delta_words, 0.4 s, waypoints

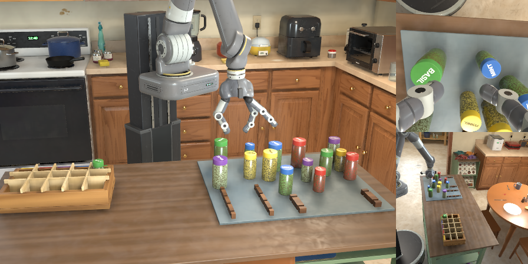R 132 508 1418, 4 100 0, 99 -4 16, 44, tips 0 -35 176, 30 124 157, 0 32 178, -30 124 157. Base. Camera 660, 0 35 94, 100 0 0

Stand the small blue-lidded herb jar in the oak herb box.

R right 52 down 9 away 18 ccw 1 open 1t500499500i500500500m500500500r500500500 B500500500
